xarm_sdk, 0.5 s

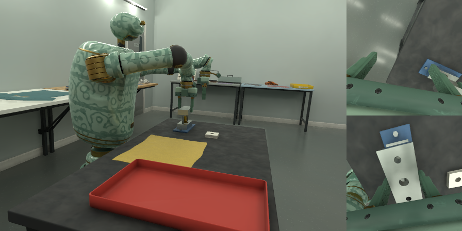R 421 126 108, 2 -2 -100, 98 -20 2, 56. L 518 326 162, 0 0 -100, 0 -100 0, 110. Base. Camera 483 -1226 347, -9 98 -20, 99 10 4
right.set_servo_cartesian([420.6, 125.9, 107.8, 178.9, 0.8, 78.3])
right.set_gripper_position(432)
left.set_servo_cartesian([517.9, 326.2, 161.7, 180.0, 0.1, 0.1])
left.set_gripper_position(850)
base.move(0.0, 0.0, 0.0)

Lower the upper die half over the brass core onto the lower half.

right.set_servo_cartesian([418.4, 131.2, 105.6, 179.0, 0.5, 78.3])
right.set_gripper_position(354)
left.set_servo_cartesian([518.0, 325.6, 161.8, 180.0, 0.0, 0.1])
base.move(-0.1, 0.1, 0.0)
